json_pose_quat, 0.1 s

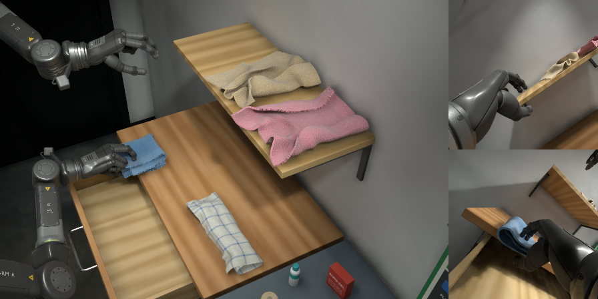R 536 119 785, 67 4 -74, 74 4 67, 49, tips 15 16 124, 24 80 125, 6 80 125, -10 40 67, -22 39 60. L 630 76 1126, 79 -21 -57, -55 15 -82, 40, tips 15 -19 124, 24 -75 125, 6 -75 125, -10 -40 66, -21 -39 59. Base. Camera 348 -911 1771, 32 66 -68, 89 -45 -1
{"right": {"position": [0.536, 0.119, 0.785], "rotation": [0.248, 0.641, 0.678, 0.261], "gripper": 0.049, "thumb": [0.015, 0.016, 0.124], "index": [0.024, 0.080, 0.125], "middle": [0.006, 0.080, 0.125], "ring": [-0.010, 0.040, 0.067], "little": [-0.022, 0.039, 0.060]}, "left": {"position": [0.630, 0.076, 1.126], "rotation": [0.283, -0.541, 0.703, -0.365], "gripper": 0.040, "thumb": [0.015, -0.019, 0.124], "index": [0.024, -0.075, 0.125], "middle": [0.006, -0.075, 0.125], "ring": [-0.010, -0.040, 0.066], "little": [-0.021, -0.039, 0.059]}, "base": [0.000, 0.000, 0.000]}

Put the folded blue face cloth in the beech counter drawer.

{"right": {"position": [0.539, 0.119, 0.788], "rotation": [0.247, 0.641, 0.678, 0.260], "gripper": 0.041, "thumb": [0.015, 0.019, 0.124], "index": [0.024, 0.075, 0.125], "middle": [0.006, 0.075, 0.125], "little": [-0.021, 0.039, 0.059]}, "left": {"position": [0.630, 0.075, 1.126], "ring": [-0.010, -0.040, 0.065]}}
